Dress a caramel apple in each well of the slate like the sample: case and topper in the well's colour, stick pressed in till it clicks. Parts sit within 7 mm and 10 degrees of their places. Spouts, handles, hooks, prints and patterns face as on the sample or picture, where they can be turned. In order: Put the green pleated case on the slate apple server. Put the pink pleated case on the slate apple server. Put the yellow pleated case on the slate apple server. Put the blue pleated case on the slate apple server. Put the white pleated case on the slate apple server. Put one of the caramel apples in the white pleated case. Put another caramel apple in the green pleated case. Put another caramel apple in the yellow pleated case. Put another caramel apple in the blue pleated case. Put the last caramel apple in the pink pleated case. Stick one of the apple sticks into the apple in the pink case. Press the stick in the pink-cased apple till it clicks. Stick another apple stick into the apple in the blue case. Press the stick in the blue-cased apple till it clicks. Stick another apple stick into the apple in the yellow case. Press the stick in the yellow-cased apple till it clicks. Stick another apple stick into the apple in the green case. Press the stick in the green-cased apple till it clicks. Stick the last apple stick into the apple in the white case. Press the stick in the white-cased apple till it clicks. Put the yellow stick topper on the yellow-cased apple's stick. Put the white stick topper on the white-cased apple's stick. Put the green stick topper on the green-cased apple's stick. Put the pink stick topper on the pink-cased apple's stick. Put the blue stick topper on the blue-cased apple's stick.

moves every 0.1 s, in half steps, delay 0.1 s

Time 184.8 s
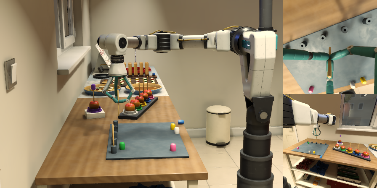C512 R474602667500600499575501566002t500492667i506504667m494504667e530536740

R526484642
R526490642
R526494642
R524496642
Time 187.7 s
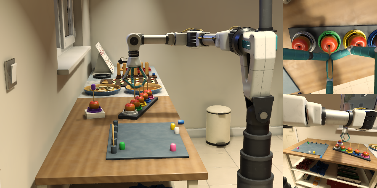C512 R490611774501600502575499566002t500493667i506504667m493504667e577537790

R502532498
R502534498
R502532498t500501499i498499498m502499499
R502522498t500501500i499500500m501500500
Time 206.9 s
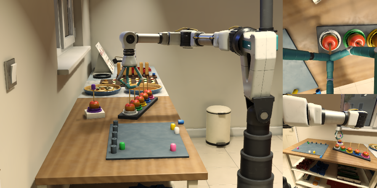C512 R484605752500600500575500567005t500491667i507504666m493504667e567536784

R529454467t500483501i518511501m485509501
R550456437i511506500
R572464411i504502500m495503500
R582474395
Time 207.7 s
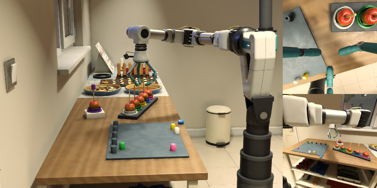C512 R503597728499600500575501566040t500474668i523513668m477513668e569535786

R591506387e487500493
R591514387
R590528389
R586540393
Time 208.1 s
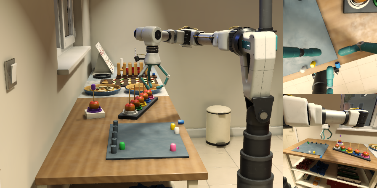C512 R517599710499600500575500566040t500474668i523513668m477513668e566535783

R582556397
R579568404
R573580408
R568590415
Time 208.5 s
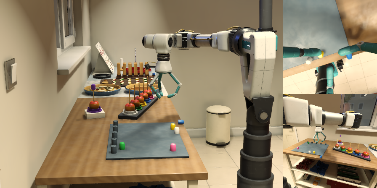C512 R529609695500600500575500566040t500474668i523513668m477513668e559539778

R557600430
R545602445
R529588465
R516568480e499528492
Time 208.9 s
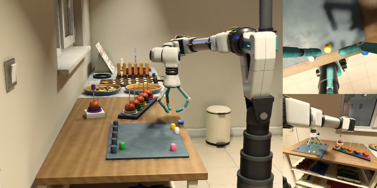C512 R536625686500600500575500566040t500474668i523513668m477513668e553548772

R509542491
hold
hold
hold
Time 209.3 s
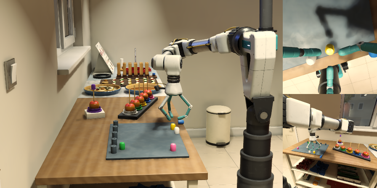C512 R537630685500600500575500566040t500474668i523513668m477513668e553549771

hold
hold
R500510498
R500524498t500503500i497499500m502498500
R500540498t500502499i498499499m502499499
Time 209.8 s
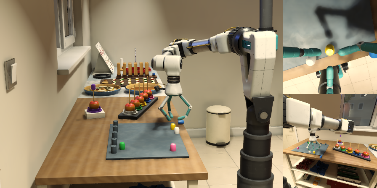C512 R537631685500600500575500566038t500475668i522513668m478513668e553550771

R502546498t500505498i495497498m505497498
R502544498t500501500i499500500m501500500
R504536498t500503499i497498499m503499499
R504524498t500500501i500500501m500500501
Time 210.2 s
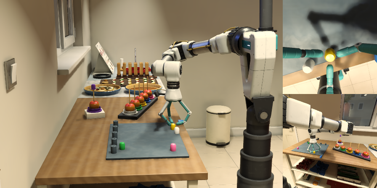C512 R537638685500600500575500567031t500478667i519511667m481511667e554553771

R502512498
hold
Rt500503500i498499500m502499500
Rt500505500i496498500m504498500
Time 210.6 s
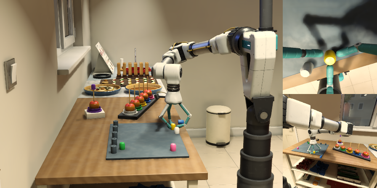C512 R537640685500600500575500566030t500479668i518511667m482511667e554554771

Rt500505500i496498500m504498500
Rt500505500i496498500m504497500
Rt500505500i496497500m504497500
Rt500502499i498499499m502499499
Rt500503497i496497497m504497497
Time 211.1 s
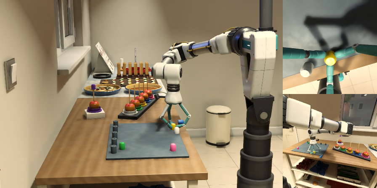C512 R537640685500600500575500566020t500484668i515509668m485509668e554554771

hold
hold
Ri496498498m504498498
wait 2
R502480498
R502456500
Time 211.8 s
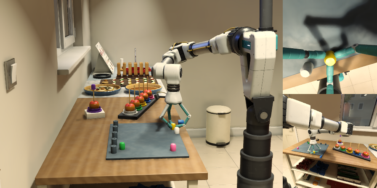C512 R537640685500600500575500566020t500484667i514508667m486509667e554554771

R498420504
R497390512
R493370527
R488360539e530430539
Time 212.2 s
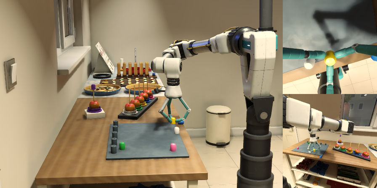C512 R536628686500600500575501566020t500484667i514508667m486509667e555548773

R482362558e545430548
R477368571e555434551
R470378585
R465388598
